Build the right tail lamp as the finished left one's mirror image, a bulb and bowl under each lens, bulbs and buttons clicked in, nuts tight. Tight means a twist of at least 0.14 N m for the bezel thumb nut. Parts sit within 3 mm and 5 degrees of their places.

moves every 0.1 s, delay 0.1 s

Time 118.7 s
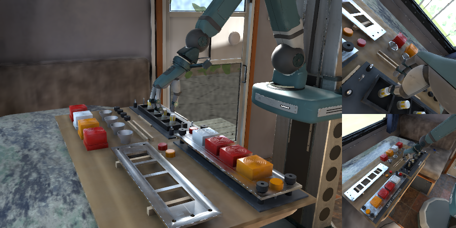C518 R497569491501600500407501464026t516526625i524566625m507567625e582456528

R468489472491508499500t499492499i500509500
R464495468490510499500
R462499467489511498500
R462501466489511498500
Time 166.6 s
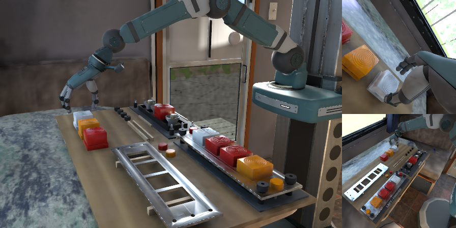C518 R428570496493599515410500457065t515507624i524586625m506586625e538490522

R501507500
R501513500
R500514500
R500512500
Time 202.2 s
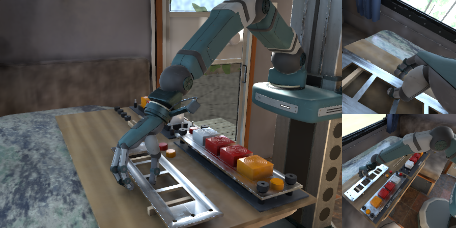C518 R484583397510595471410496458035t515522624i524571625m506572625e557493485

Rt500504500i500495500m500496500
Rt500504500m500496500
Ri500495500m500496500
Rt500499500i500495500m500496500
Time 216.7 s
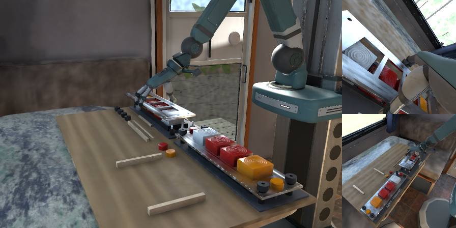C518 R488575514490599510406494467096t515479619i521612621m504611623e576457532

R500500500500500500500t500503501i500496502m500501500
Rt501512504i500494502m500501500
Rt501514504
Rt501511504i500492503
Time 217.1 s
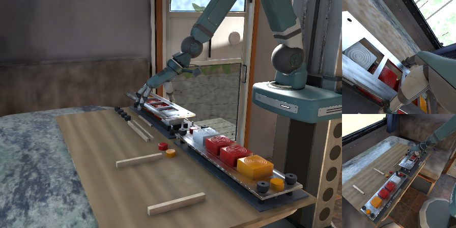C518 R488575514490599510406494467096t514483621i521610623m504605625e576457532

Ri500492503
hold
hold
R500498501
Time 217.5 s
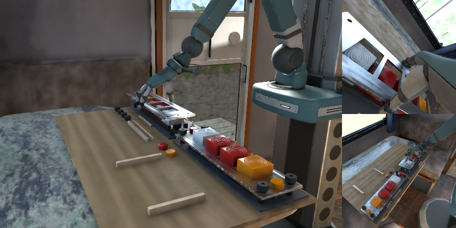C518 R488575514490599510406494467096t514482621i521609623m504606625e576457532

R502494500500500499500
R504494499499501497500
R506495499499502496500t501510503m500498500
R506496499499502496500t501512503i499492502m500497500
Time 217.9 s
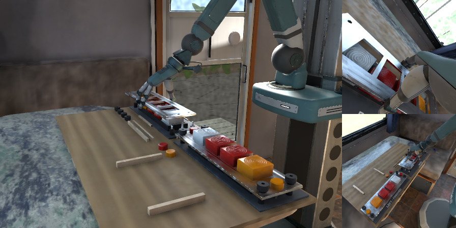C518 R489573513493599509405496468096t515484622i521608623m504606625e578457532

R506497499499502496500
R504499499t500512503i500491503m500496501
R501501500500500498500
Rt500512503i500490503m500495501
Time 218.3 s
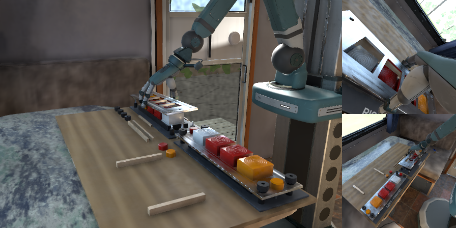C518 R492572513497600508405500469096t516487622i521608623m504606625e579456533

R499502500t500514504i500488504
R500502500
R500503500
R500503500
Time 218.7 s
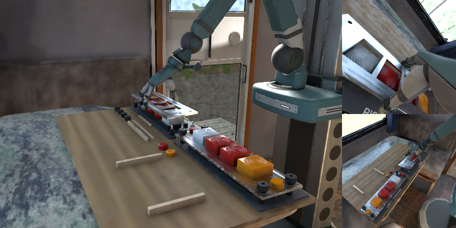C518 R491573513498600509405501469096t515485622i521607624m504605625e578456532

R500503500
hold
hold
R501500501
hold
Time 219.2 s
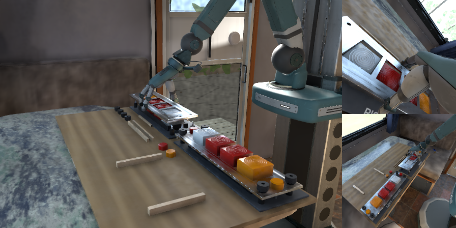C518 R491574513498600509405501469096t515485622i521607624m504605625e577457532

hold
R501500501501500497500
R502499501502499495500
R503499501501499496500
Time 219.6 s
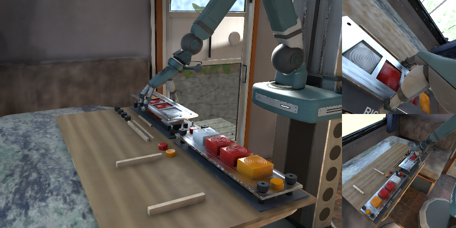C518 R492574513500600509405502469096t515485622i521607624m504605625e577457532

R503499501501500498500
R503499501
hold
R501501501
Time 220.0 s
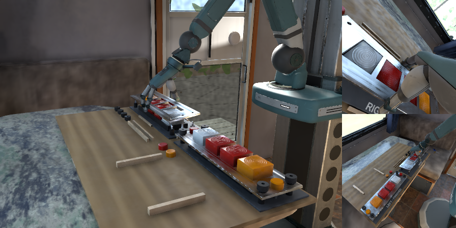C518 R493574514504599511405507469096t515485622i521607624m504605625e578457532

R500502501500500501500
R501503501500500502500
R501503500499500504500
R501503500499500506500
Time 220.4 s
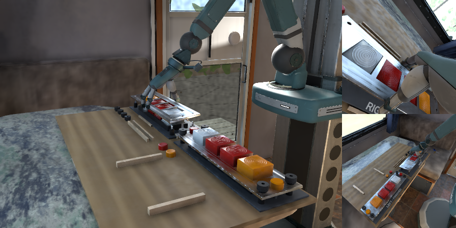C518 R493575514502599510405505469096t515485622i521607624m504605625e578457532

R500502500499500506500
R500500500499500504500
Rt499516504i499489503
hold
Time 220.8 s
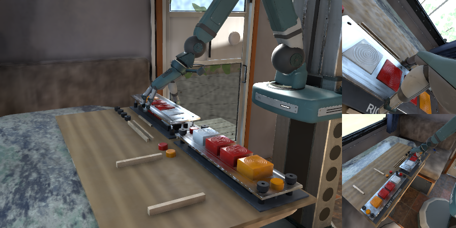C518 R493576514495599509405498469096t515485622i521607624m504605625e578457532

hold
R500502501500500502500
R500504501500500504500
R500505500m500494501
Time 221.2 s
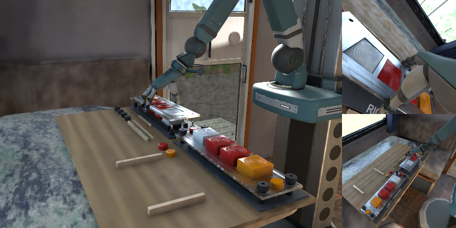C518 R493576514494599509405497469096t515486622i521607624m504605625e578457532

R499504499500500501500
R500503499
R501502499
R501502500
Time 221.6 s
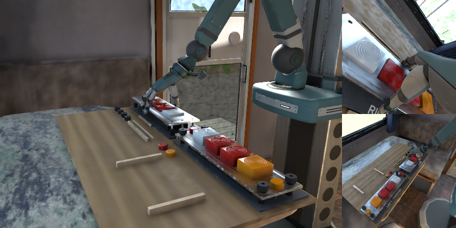C518 R493578513491599508405494468096t515486622i521607624m504605625e576457532

R501502500
R500502501
R500502500
R499501500
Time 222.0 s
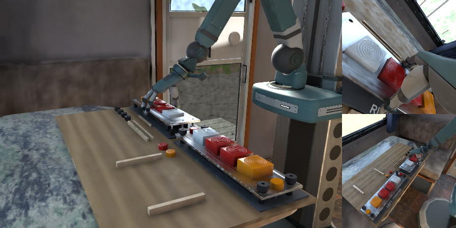C518 R493579513491599508405494468096t515486622i521607624m505605625e575458532

hold
hold
hold
R501501500
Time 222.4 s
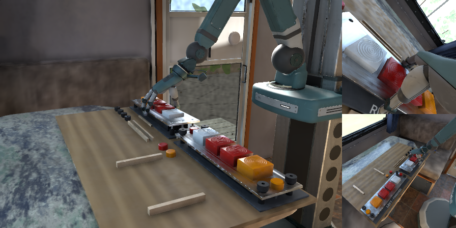C518 R493580513491599508405494468096t515486622i521607624m505605625e575458532

R501503500
R501504500
R500504501
R500503501
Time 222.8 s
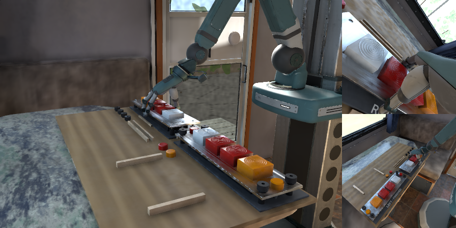C518 R493581513491599508405494468096t515486622i521607624m505605625e574458532

R500502500t500513503
hold
hold
hold
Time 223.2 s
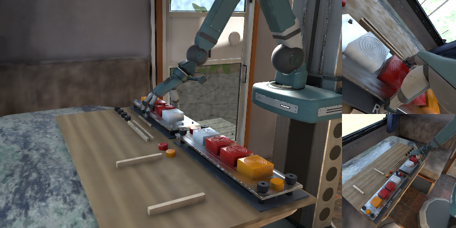C518 R493582514491599508405494468096t515487622i521606624m504605626e573459531

R500500500t500510503i500493503m500496501
Rt500503501i500498501m500499500
Rt500499500i500501499m500501500
R500500500500500499500t500498499i500502498m500503498
Rt500497499i500504497m500505497
Rt500491495i500513492m500511494
Rt500493495i500515490m500507497
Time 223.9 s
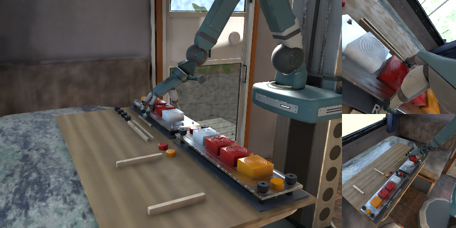C518 R493582514492599508405495469096t515482621i521609623m504607625e573459531

Rt500495496i501515488
Rt501501500i500500498
Rt503504502i500493504
hold
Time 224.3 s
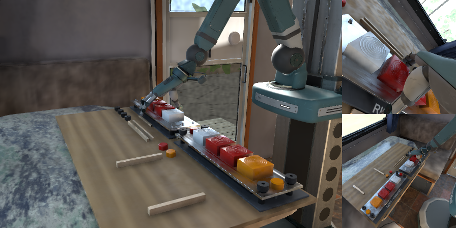C518 R493582514492599508405495468096t515476617i521623613m504615621e573459531

Rt500503501i500494504
R500498500t498501500
R500492500
R500484500t499500500
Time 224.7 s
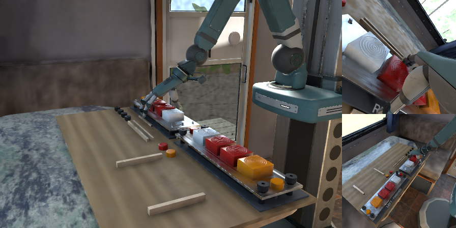C518 R493582514492599508405495468096t517479619i521614619m504615621e573459531

R500474500t499500500
R500469500
R500472500
R500479500
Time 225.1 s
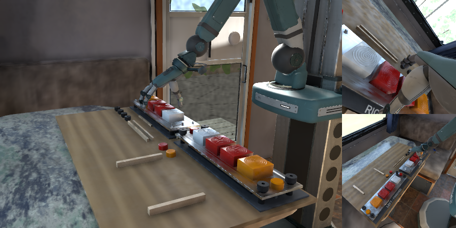C518 R493573514492599508405495468096t515480619i521613620m504615621e581455533

R500489500
hold
hold
hold
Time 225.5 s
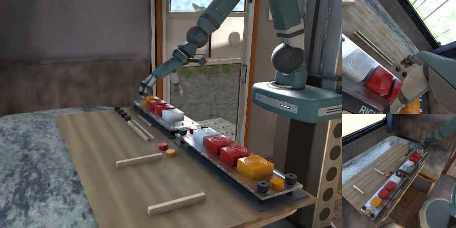C518 R493567513492599508405495468096t515480618i521613620m504615621e585454534

Rm500498500
Rt500502501i498498501m499480501
Rt500504503i496495503m500449490
Rt500507504i495493504m501437468
Rt500507504m502451455
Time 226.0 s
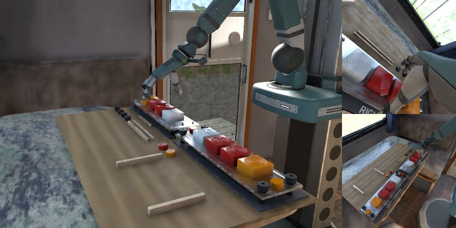C518 R493567513492599508405495468096t515482620i518611621m504579618e585454534

hold
Rm501494486
Rm501499494
hold
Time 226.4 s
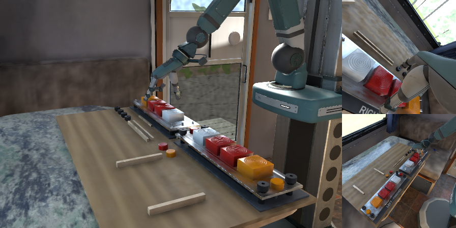C518 R493567513492599508405495468071t515488623i516605624m506544578e585454534

R500499499t500515501i499488501
R500497496t500516501
R500496490499498500500t501514501i500488501
R500497482499497500500t500511500i500489500
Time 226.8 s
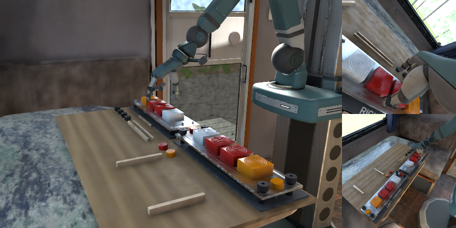C518 R493566512492599508405495468052t515502624i515593625m506544575e586454534

R500499474499495499500t500513500i500488500
R501500468499494499500t500513500i500489500
R501500465499494498500t500511500i500489500
R501500463498494498500t500501500i500496500
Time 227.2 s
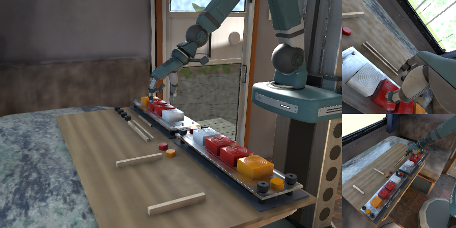C518 R493566502493600506408496462032t515515625i515580626m507544575e585454532

R501500461498494498500t500502499i500495499m500500499
R501500460498494499500t500501500i500495500
R502500460498494499500t500503500
R501499460498495498500t500504500
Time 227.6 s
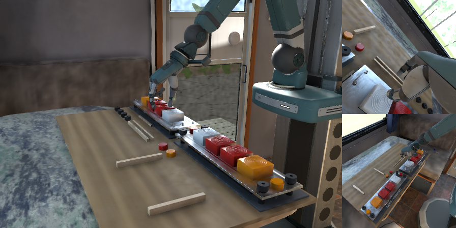C518 R494566486495600504411497454025t515518624i515573625m507544574e582456527

R501500460499495498500i500497500
R501500461499495498500t501509498i501491498m500500498
R502501462499495499500t500502500i500497500m499500500
R502502463498495499500i500502500m500500501
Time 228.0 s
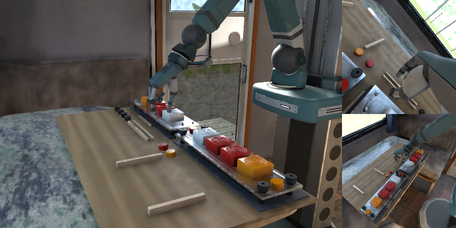C518 R494566471497600502415499448016t516525624i516567625m507544573e578458522

R502504464499496499500t499497501
R501506466499496498500m500500501
R501510470499497499500t500499500
R501515476499498499500
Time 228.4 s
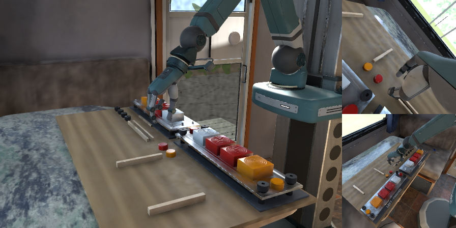C518 R494568457499600501418500443020t515523624i515571625m506544574e575461516

R501519484
R501521491499499500500
R501519497
R501515500
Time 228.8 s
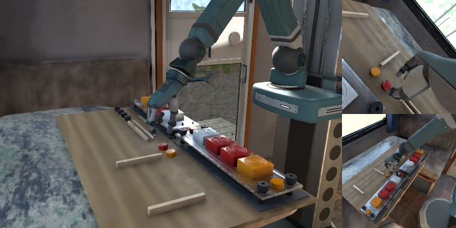C518 R495575451500600500419500441020t515522624i515571625m506544574e570465511

R501509500500500500500
hold
R500500500
hold
hold
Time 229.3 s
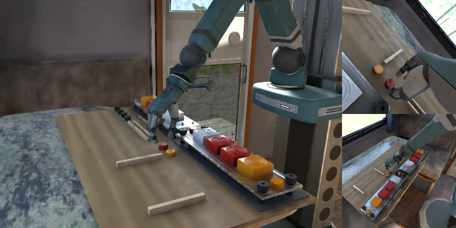C518 R495579451500600500419500441020t515522624i515571625m506544574e568466509

hold
R499501501
R499504501
R500507500
R500510500
R500510500
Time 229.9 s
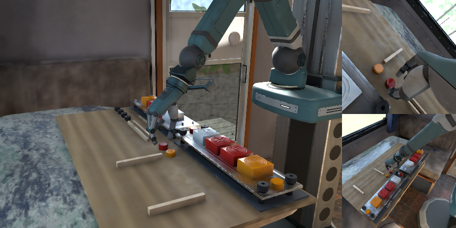C518 R495580451500600500419500441020t515522624i515571625m506544574e568467509

R500508500
R500505500
hold
hold
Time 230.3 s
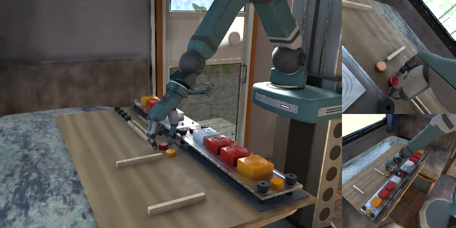C518 R495584451500600500419500441020t515522624i515571625m506544574e566468508

Rt500505500i500496500
hold
Ri500496500
Rt500504500i500495500
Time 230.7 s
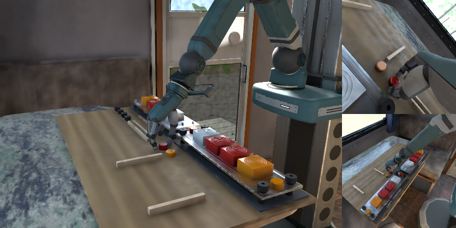C518 R495584451500600500419500441016t515525624i516569625m506544574e566469508

Rt500504500
Ri500495500
Rt500502499i500497499m500500499
Rt500505498i500494498m500500497
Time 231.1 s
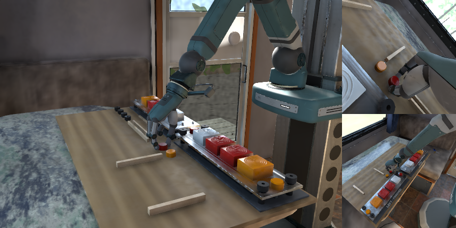C518 R495584451500600500419500441012t515528625i515566626m506544574e566468508

hold
Rt501507499i501494499m500500497
Rt500507499i501494499m500500497
Rm500500497
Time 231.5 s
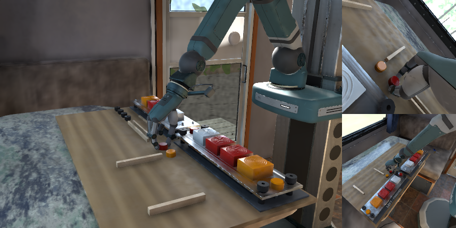C518 R495584451500600500419500441011t515528624i515565625m506544572e566469508

Rm500500497
R500499500
R500491500m500500497
R501482501
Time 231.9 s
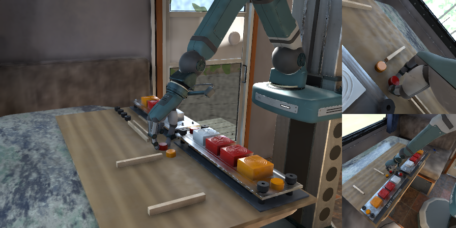C518 R495584451500600500419500441011t515529624i515565626m506544568e566468508

R505475509500501500500
R510474519500502500500m500501498
R517481533500504500500
R523491543500505500500
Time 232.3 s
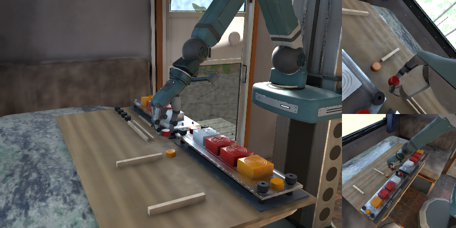C518 R497574456500600500418499443011t515529624i515565626m506544565e572463512

R525498547500506499500
R524500545501506499500
R518500535501504500500
R511500524501503500500
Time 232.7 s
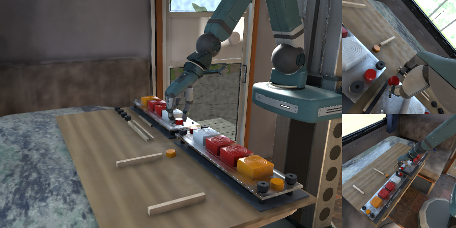C518 R507573474500600500414500449011t515529624i515565625m506545564e581457522

R505501512
hold
hold
hold
hold
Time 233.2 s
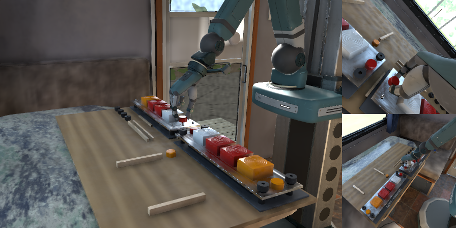C518 R509573478500600500413500451011t515529624i515565625m506545564e585455525

hold
R500501500
R500502500
R500504500
R500505500
R500505500
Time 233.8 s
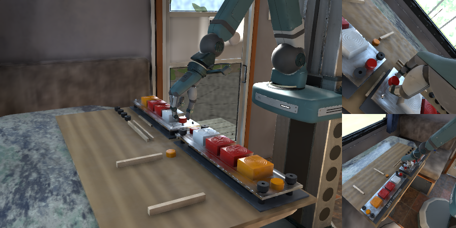C518 R509574479500600500413500451011t515529624i515565625m506545564e584455525

R500505500
R500504500
R500503500
hold
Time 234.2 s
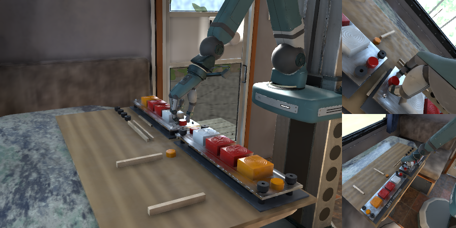C518 R509576478500600500413500451011t515529624i515565625m506545564e582456524

R500501500
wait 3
Rt500503499i500497499
Rt500499500i500499500
Rt500498500i500502500
Rt500496500i500504500
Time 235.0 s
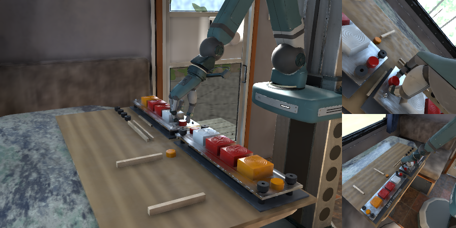C518 R509576478500600500413500451013t515527624i515565626m506545564e582456524

Rt500496500i500505500
Rt500497500m500500501
Rm500499505
Rm500500506
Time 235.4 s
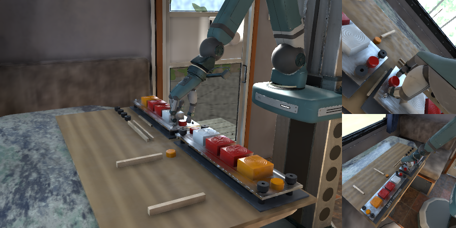C518 R509576478500600500413500451019t515524624i515570626m506545565e582456524

R500496500m500500506
R500491500m500499505
R496487498
R489487493m500500502
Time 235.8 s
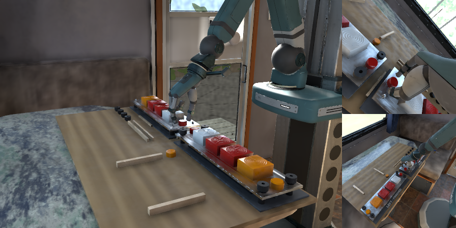C518 R509574478500600500413500451019t515523624i515571626m506544572e583456524

R485491490m500500501
R487499492500500500500
R492505495m500500501
R496507498
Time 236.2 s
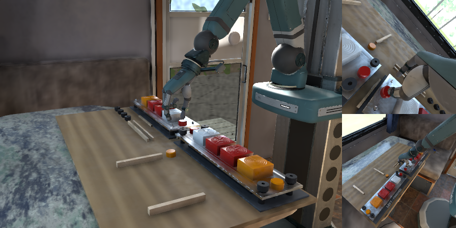C518 R504572475500600500413500451019t515523624i515571626m506543574e582456524

R499507499
R501507500
R501509500
R501511501
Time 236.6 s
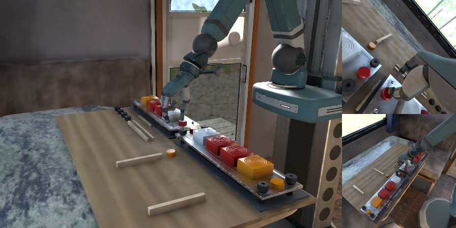C518 R504573475500600500413500451019t515524624i515571626m507543574e580457522

R500513501
R500513501
R500514501t501499501
hold
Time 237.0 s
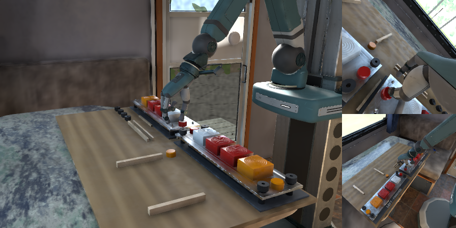C518 R504573475501600500413501451019t515523624i515571626m507543574e579457522

hold
R501506501t501499502
R501498501
R500486498500498502500
R500476493501495503500t502497501
